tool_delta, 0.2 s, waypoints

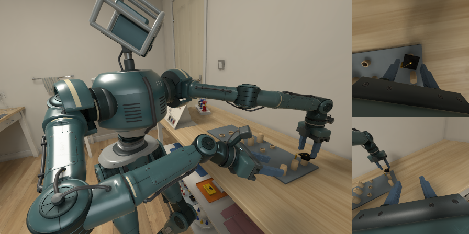R 255 293 371, 94 34 6, 6 3 -100, 48. L 559 406 601, 0 100 -1, 4 -1 -100, 54. Base. Camera 484, -2 34 94, 100 5 0

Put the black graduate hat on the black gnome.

R500500500 L500501517500500499500 B500500500
